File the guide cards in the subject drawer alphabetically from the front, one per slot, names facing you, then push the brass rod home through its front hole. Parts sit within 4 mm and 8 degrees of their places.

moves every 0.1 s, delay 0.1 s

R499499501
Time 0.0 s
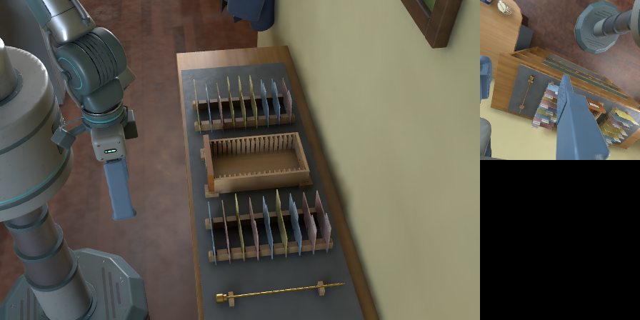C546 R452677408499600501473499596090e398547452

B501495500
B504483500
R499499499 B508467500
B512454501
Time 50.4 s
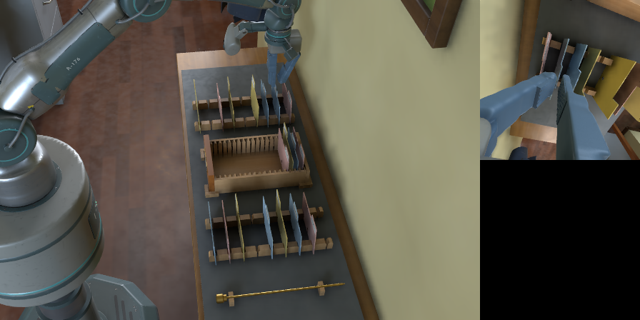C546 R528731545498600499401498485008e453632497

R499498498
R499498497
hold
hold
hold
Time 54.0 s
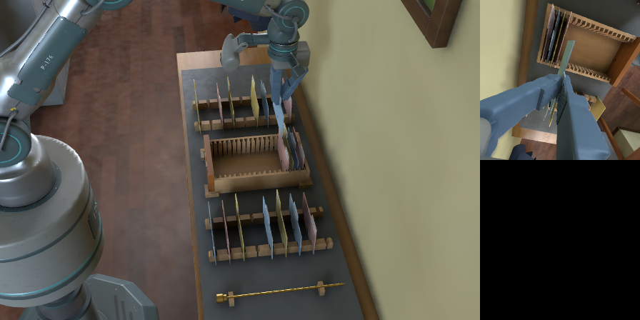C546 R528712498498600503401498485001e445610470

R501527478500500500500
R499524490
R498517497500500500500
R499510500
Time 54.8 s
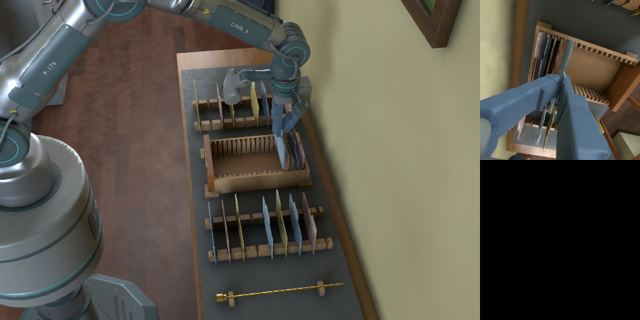C546 R529724490497600504401498485001e449613468

hold
hold
R499499501
hold
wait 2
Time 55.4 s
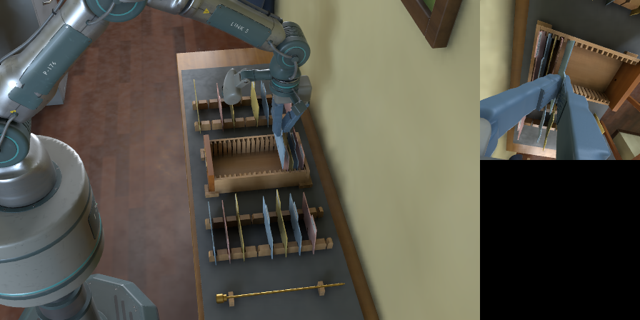C546 R529724490497600504401498486001e449613468

R499502501
R500506501
R500507499
R500506497
R499508499499500500500
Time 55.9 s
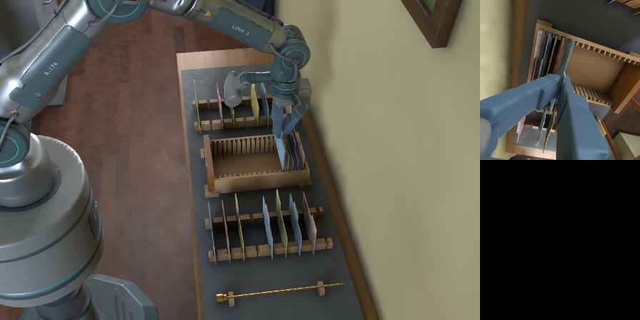C546 R529727490497600504401498485001e450615468

R498513501498500499500
R499518503497500499500
R498520503497500499500
R499518501
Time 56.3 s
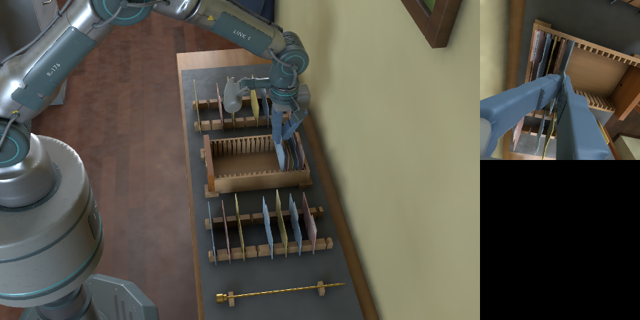C546 R529733491498600501401498486001e453618470

R499513500
R499507499
hold
hold
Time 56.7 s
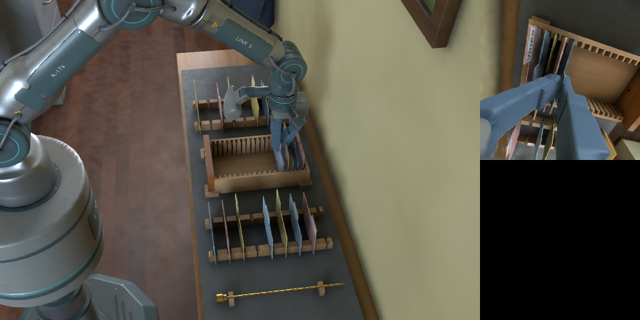C546 R529739491498600500401498486001e454619471

hold
R499498500500500500510
R499498500500500500503
R499491500
R498480500
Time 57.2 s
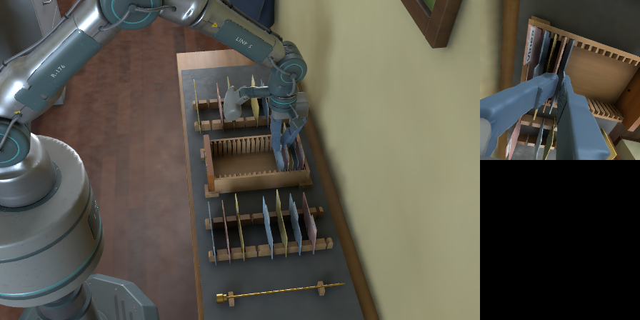C546 R529738491498600500401498486013e454619471

R497465497
R493454492
R487456480
R480468466
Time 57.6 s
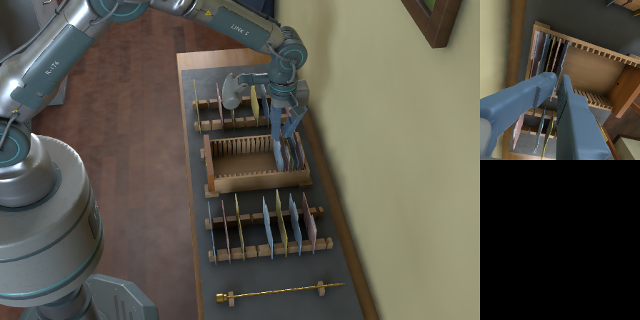C546 R527722487499600500401498486008e446611467

R474485455
R472498451
R471507451
R471513451
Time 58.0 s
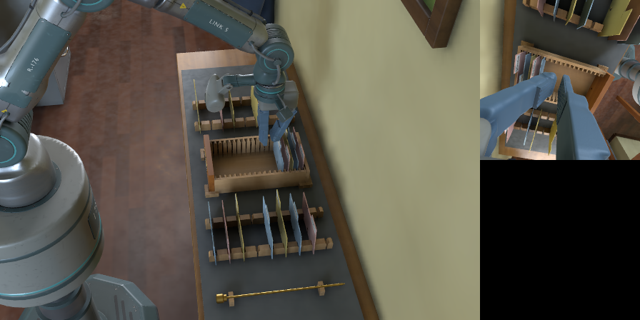C546 R518719470498600500401499486008e437603458

R472516452
R473518454
R476517460
R480514468
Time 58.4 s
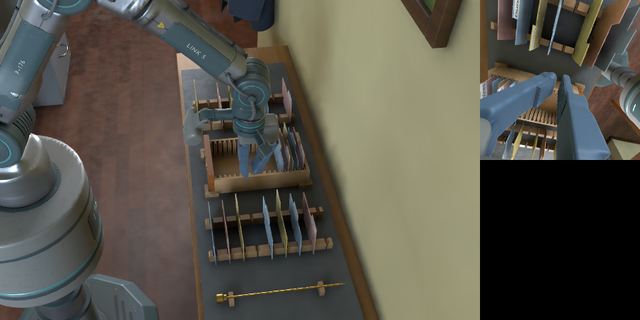C546 R506727449498600501401499486008e434600450

R486509479
R492506489
R496503496
R498501499
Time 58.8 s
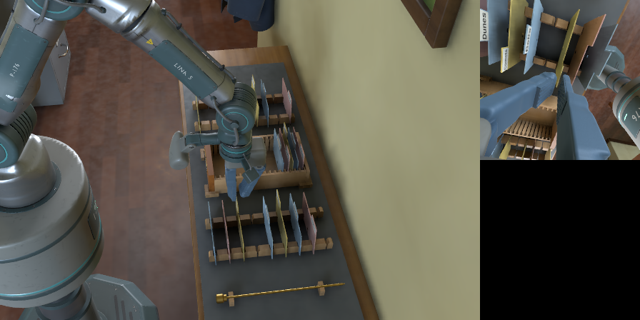C546 R502730443498600500401498486008e434600448

hold
hold
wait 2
R499509501
R499518501
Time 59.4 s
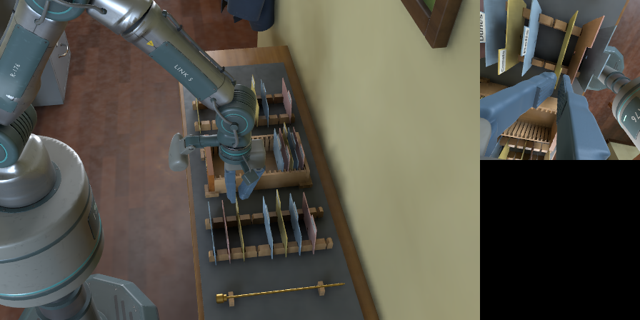C546 R502731443498600500401498486008e435601448

R500521501
R502516501
R503510501
R503506501
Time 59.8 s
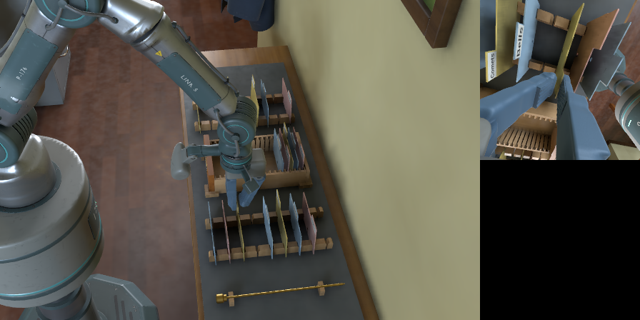C546 R503739443498600500401498486008e440604447

hold
hold
R499498501500500500492
hold
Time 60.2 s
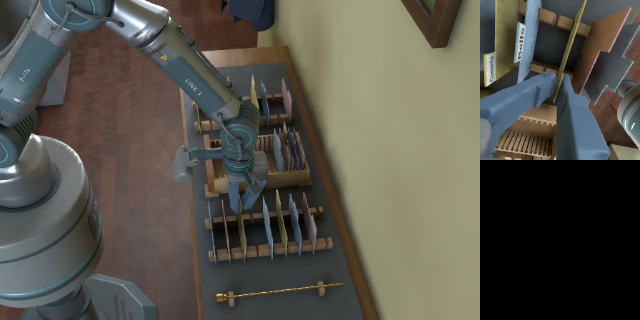C546 R504740443498600500401498486006e441605447

R499499501
hold
hold
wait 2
R498486500
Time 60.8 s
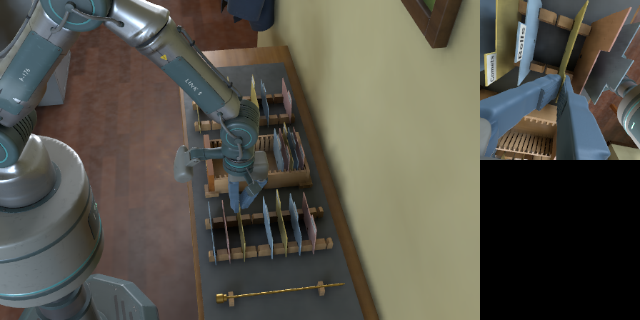C546 R504740443498600500401498486001e441605447

R498472503
R499465514
R500468528499500500500
R503475540
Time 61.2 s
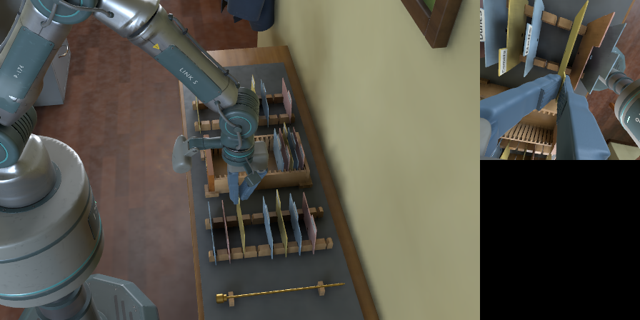C546 R504730446498600500401498486001e434600450

R507482546499500500500
R510488548
R513491548500500500500
R514493548500500500500
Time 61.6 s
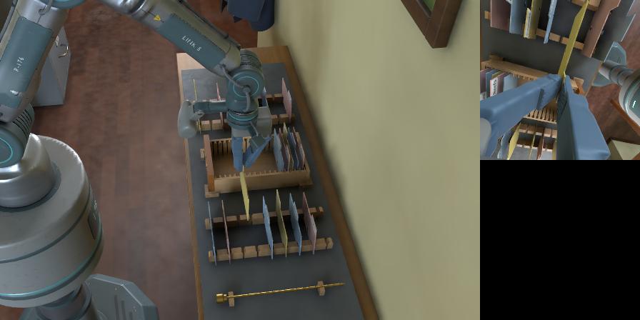C546 R508723467498600497401497486001e434600459

R517494547
R519495547500500499500
R521497545
R522499542500500499500
